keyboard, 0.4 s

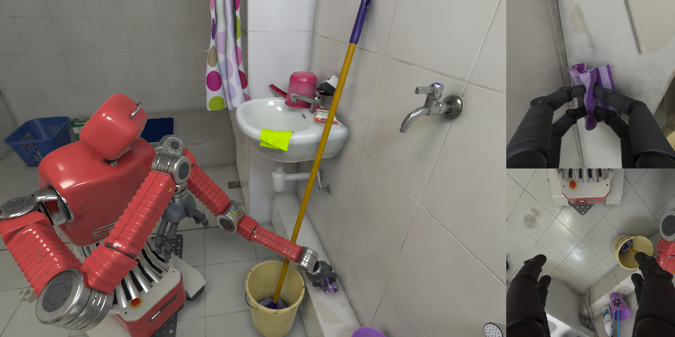R -201 594 589, 0 100 0, 59 0 81, 126, tips 18 -74 147, 18 74 147, -18 74 147, -18 -74 147. L 311 1024 768, 47 84 26, -86 51 -9, 9, tips 18 10 144, 18 -15 144, -18 -10 145, -18 12 144. Camera 1284, 0 52 85, 100 0 0

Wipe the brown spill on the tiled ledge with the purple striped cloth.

L> z57 thumb 0 15 -1 index 0 -11 1 middle 0 -13 0 ring 0 13 0
